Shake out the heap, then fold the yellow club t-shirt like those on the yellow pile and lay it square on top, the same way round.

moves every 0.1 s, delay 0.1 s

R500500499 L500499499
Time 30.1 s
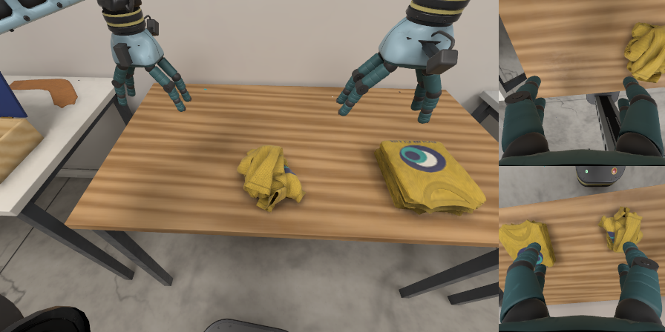C550 R560556333500600500401500517112t519434631i519566631m481566631r481434631e598514268 L449566356500600500599500483112t519566631i519434631m481434631r481566631e404524296 E509550

E490500
E464501
E432501
E406501
R501499498 E398501
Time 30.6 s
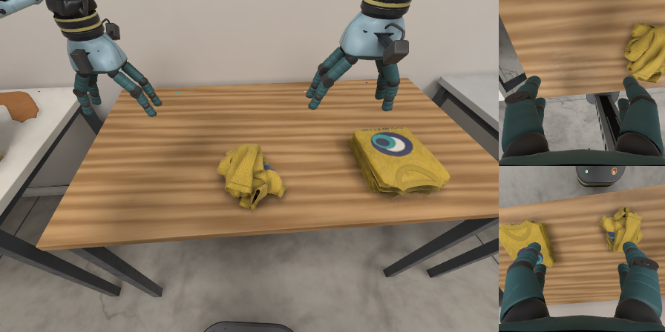C550 R535556344500600500400500494112t519434631i519566631m481566631r481434631e587514290 L422566342500600500600500506112t519566631i519434631m481434631r481566631e392524272 E496550

E412501
E443501
hold
hold
hold
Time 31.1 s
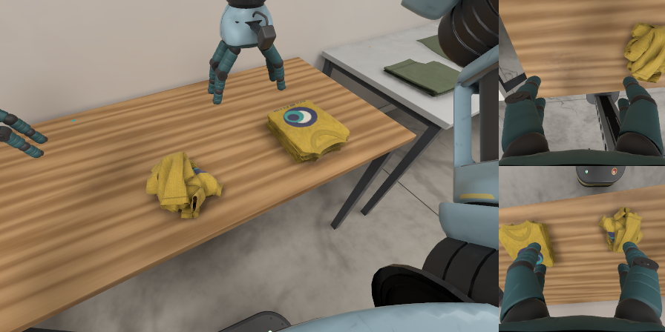C550 R499555349500600500407500464112t519434631i519566631m481566631r481434631e565514314 L392566313500600500593500536112t519566631i519434631m481434631r481566631e385524237 E478550

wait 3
E502500
E518496
E547491
E575485
E588482
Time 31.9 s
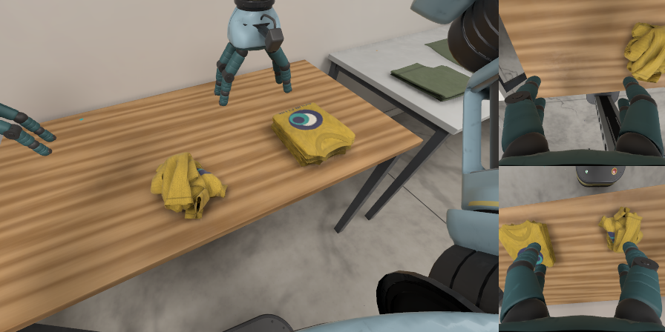C549 R511556348500600500403500474112t519434631i519566631m481566631r481434631e574515306 L401566323500600500596500526112t519566631i519434631m481434631r481566631e386524249 E484549

E579484
E551490
hold
hold
hold
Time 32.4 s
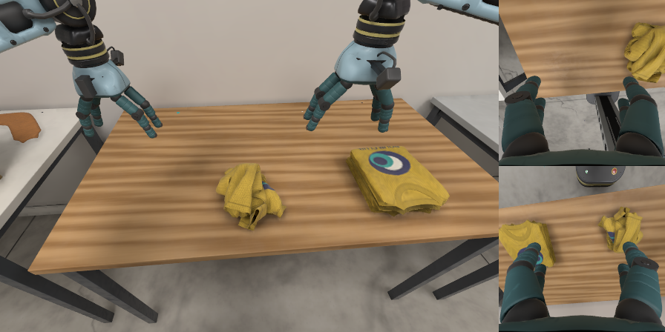C545 R547557338500600500400500506112t519434631i519566631m481566631r481434631e594516278 L435567349500600500600500495112t519566631i519434631m481434631r481566631e398525283 E503545

hold
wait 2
L509500495500501500500t500499501i500502501m500502501r500498501
L519500492500503500500t500494502i500509503m500509503r500491503
L533501488500505500500t500495500i500505500m500505500r500495500
L543503485500507500500t500493502i500511503m500511503r500489503
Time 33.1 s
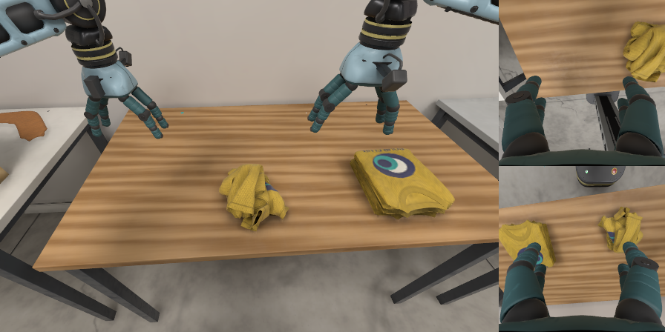C545 R548557338500600500400500506112t519434631i519566631m481566631r481434631e594516278 L439567348500600500600500493109t519563632i519438632m481438632r481562632e399525284 E503545

L552505482500509500500t500499498i500500498m500500498r500500498
L557508480500510500500t500496499i500506499m500506499r500498499
L558510479500511500500t500494498i500499498m500499498r500501498e522494513
L557513479500511499500t500492500i500506499m500506499r500493499e524494514
L555515480500512499500t500495501i500507501m500507501r500492501
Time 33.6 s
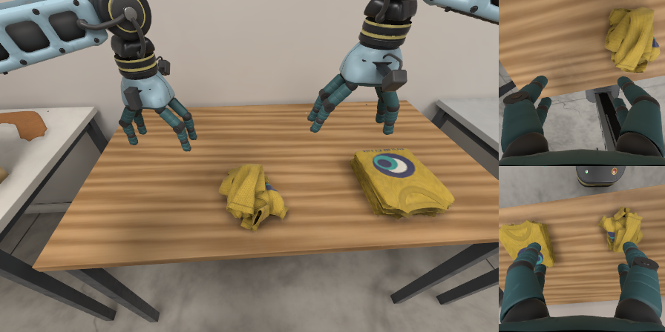C545 R548557338500600500400500506112t519434631i519566631m481566631r481434631e594516278 L460570341499600500598501480095t519555631i519444632m481444632r481558632e406523289 E503545

L553518481500512499500t500487501i500522501m500522501r500478501
L550520483500511499500t500496499i500503499m500503499r500493499
L547522484500511499500t500493499i500505499m500505499r500494499
L544524485500511499500i500502499m500502499r500499499
L542525485500511499500t500488500i500518499m500518499r500484499
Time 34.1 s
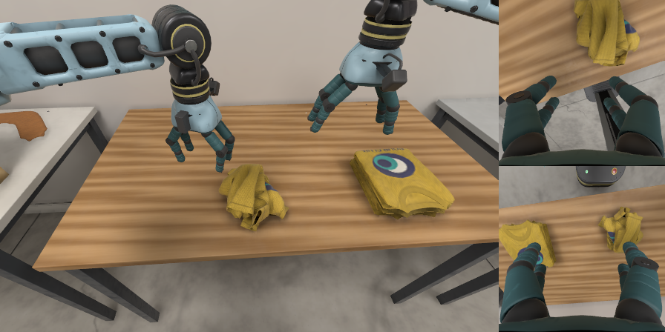C545 R548557338500600500400500506112t519434631i519566631m481566631r481434631e594516278 L480578334499600500594500465075t519545631i519454632m481454632r481544632e416523295 E503545

L539526486500511500500t500495500i500503499m500503499r500496499
L537527488500511500500t500495500i500504499m500504499r500496499
L535528489500512499500t500498500i500502500m500502500r500499500e527508511
L532530490500511499500t500492499i500514498m500514498r500487498
L530533491501510499500t500496500i500505500m500505500r500495500
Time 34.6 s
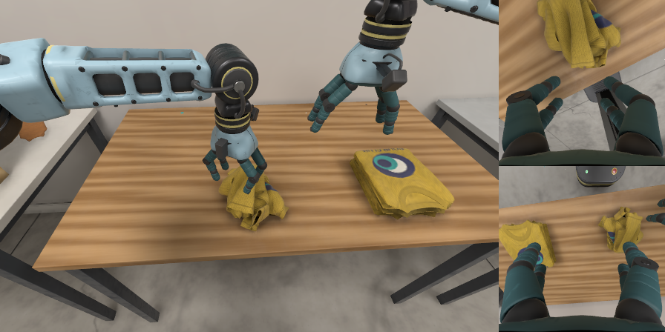C545 R548557338500600500400500506112t519434631i519566631m481566631r481434631e593516278 L496589329499600500587500450058t519537631i519463631m481463631r481537631e427526300 E503545

L528537491501508499500t500495500i500504500m500504500r500496500
L524543492500506499500t500494499i500507499m500507499r500493499
L520548494500505499500t500490498i500514497m500514497r500486497
L512548496t500499500i500499500m500499500r500501500
L506545498i500495501m500495501r500505501
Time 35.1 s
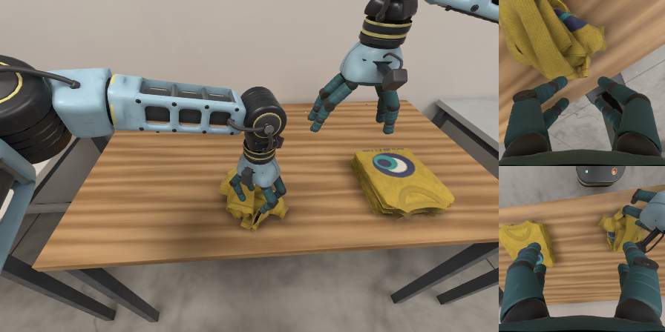C545 R548557338500600500400500506112t519434631i519566631m481566631r481434631e593516278 L506606327500600500581500442033t519526630i519477629m481477629r481523629e436534304 E503545

L501537498
L499529498
L499518498
hold
hold
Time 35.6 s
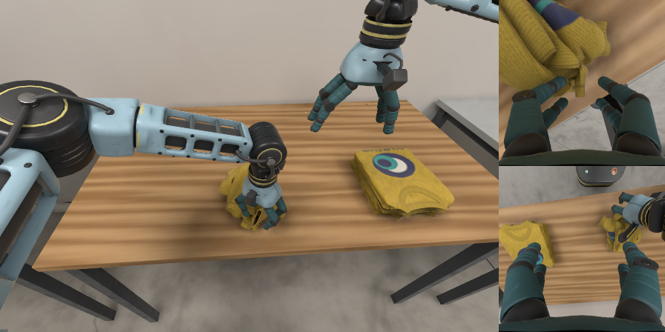C545 R548557338500600500400500506112t519434631i519566631m481566631r481434631e593516278 L507619326500600500581500441044t519530631i519470631m481470631r481530631e438539305 E503545

hold
hold
hold
hold
hold
L499499499
hold
hold
L499499499
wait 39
L500500500t500494500i500506500m500506500r500494500
L501502500t500498500i500504500m500504500r500496500
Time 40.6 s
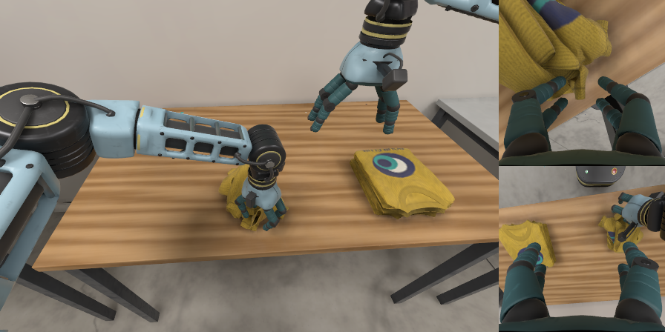C545 R548557338500600500400500506112t519434631i519566631m481566631r481434631e593516278 L507619326500600500581500441043t519529631i519471631m481471631r481530631e438539305 E503545

L502503501t500489498i500517496m500517496r500483496
L502504501t500495500i500505500m500505500r500495500
L501505500i500504500m500504500r500496500
L500504500t500497501i500501502m500501502r500499502
L499503499t500496501i500503501m500503501r500498501
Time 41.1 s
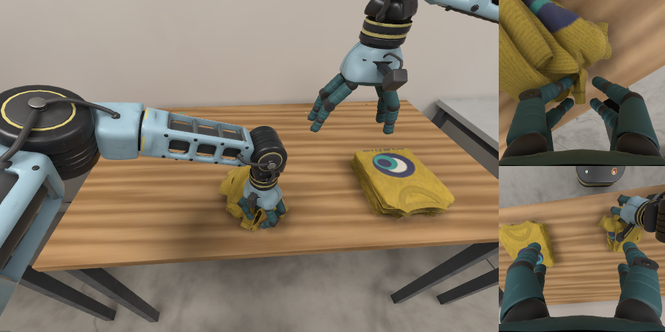C545 R548557338500600500400500506112t519434631i519566631m481566631r481434631e593516278 L508621327500600500581500441026t519521631i519480631m481480631r481521630e439541305 E503545

Lr500497501
Lt500495500i500505500m500505500r500496500
Lt500494500i500505500m500505500r500495500
Lt500494500i500505500m500505500r500495500
Lt500495500i500505500m500505500r500495500
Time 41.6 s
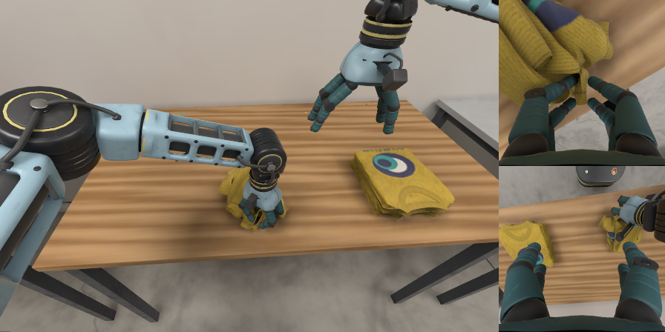C545 R548557338500600500400500506112t519434631i519566631m481566631r481434631e593516278 L508621327500600500581500441012t519514631i519486631m481486631r481515631e439541305 E503545

Lt500495500i500505500m500505500r500495500
Lt500494500i500505500m500505500r500495500
Lt500495500i500505500m500505500r500495500
Lt500494500i500505500m500505500r500495500
Lt500494500i500505500m500505500r500495500
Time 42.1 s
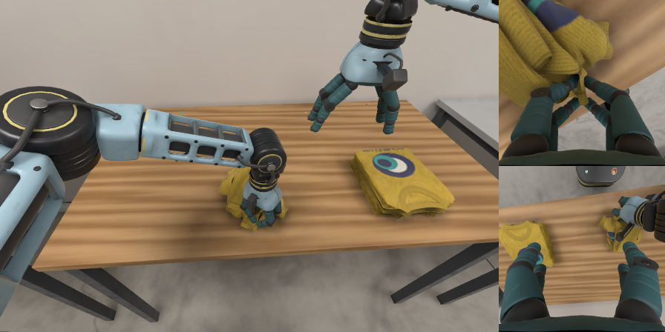C545 R548557338500600500400500506112t519434631i519566631m481566631r481434631e593516278 L508621327500600500581500441000t519507632i519491632m481492631r481509631e439541305 E503545

Lt500493499i500506499m500505500r500495500
Lt500497499i500503499m500506500r500494500
Lm500507499r500493499
Lt500493497i500508497m500506497r500493497
Lt500483492i500523489m500521488r500479488
L500496499t500474485i500535477m500534476r500466476
L500490500t500470480i500541469m500539468r500461469
L500482500
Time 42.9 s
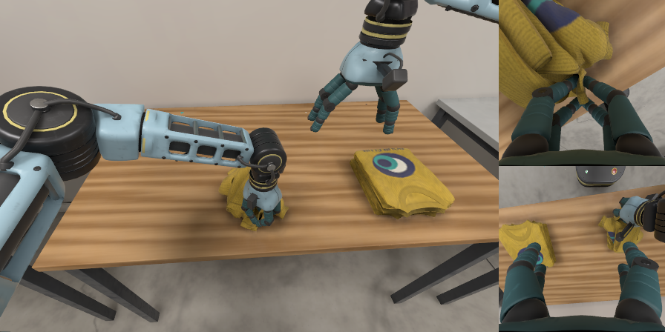C545 R548557338500600500400500506112t519434631i519566631m481566631r481434631e593516278 L508621327500600500581500441000t519506633i519491632m481495632r481505631e439540305 E503545

L500473501500501500500
L499465501501501500500m500537470e497482496
L499458502503501499500i500541469e495479495
L499454503504500497500e491476493
L498453504506500496500
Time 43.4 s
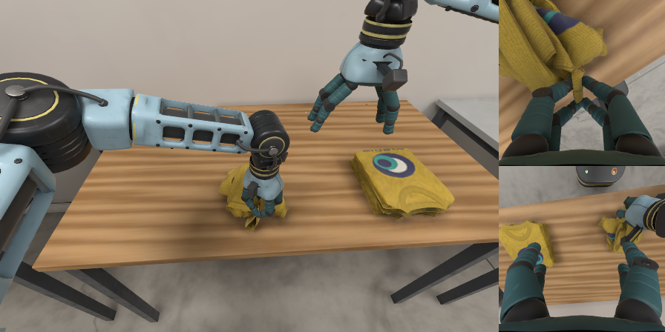C545 R548557338500600500400500506112t519434631i519566631m481566631r481434631e593516278 L508608328501600502580500440000t519506632i519491632m481496631r481505631e436533304 E503545

L496452505507500495500
L495452506508500494500
L494453507509500494500
L493453508509500494500
L493453509509500494500
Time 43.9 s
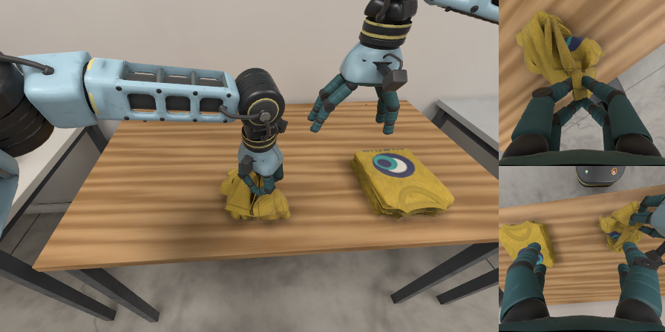C545 R548557338500600500400500506112t519434631i519566631m481566631r481434631e593516278 L507590331508599512580501440000t519506632i519491632m481496631r481505631e429525300 E503545

L492453509508500494500
L492453510508500494500
L491453510508500494500
L491453510509500493500
L491453509509500493500e486487488
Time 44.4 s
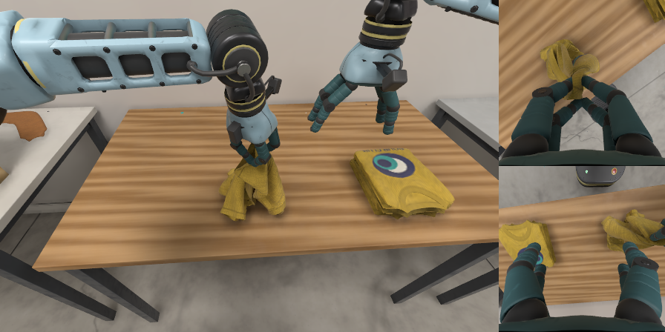C545 R548557338500600500400500506112t519434631i519566631m481566631r481434631e593516278 L504571335517596523580500440000t519506632i519491632m481496631r481505631e422520295 E503545

L491453509509500493500
L492453508509500494500
L493453507510500494500
L493453507510500493500
L493453506510500493500
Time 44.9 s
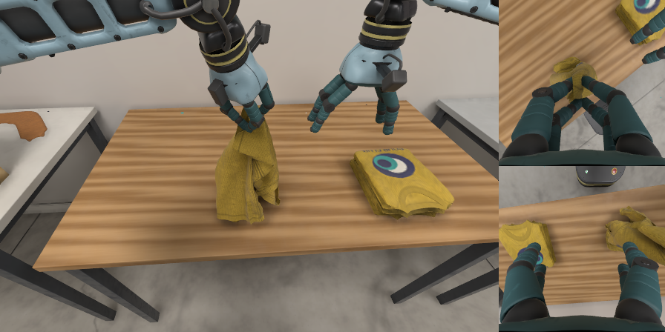C545 R548557338500600500400500506112t519434631i519566631m481566631r481434631e594516278 L501552339526590535580500440000t519506632i519491632m481496631r481505631e417515290 E503545

L493453506510500492500
L492453506511500492500
L492453506511500492500e492492489
L492453506511500493500e493492489
L493453506511500493500e494492490
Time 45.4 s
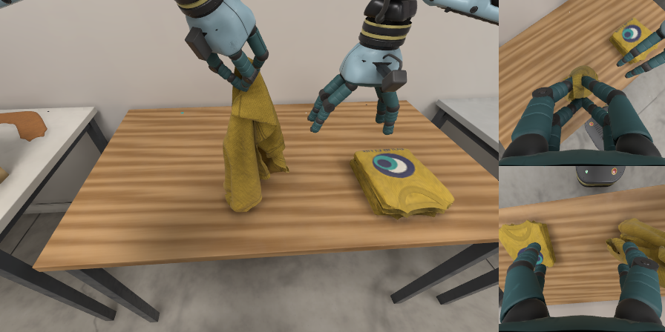C545 R548557338500600500400500506112t519434631i519566631m481566631r481434631e594516278 L499533343535581548580500440000t519506632i519491632m481496631r481505631e413512286 E503545

L493453506510500493500e495494492
L493453505511500492500e496495493
L492453505511500492500e496495493
L492453505511500492500e497495493
L492453505511500492500
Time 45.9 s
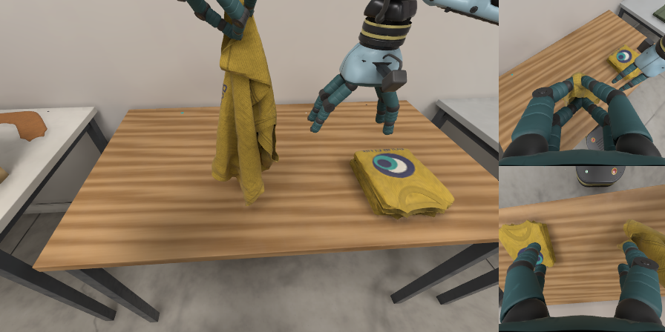C545 R548557338500600500400500506112t519434631i519566631m481566631r481434631e594516278 L496514346543569558580500440000t519505632i519491632m481496631r481505631e411510283 E503545

L493453505511500492500
L493454505510500493500
L493458504509500493500
L494464503508500494500
L495470502507500495500
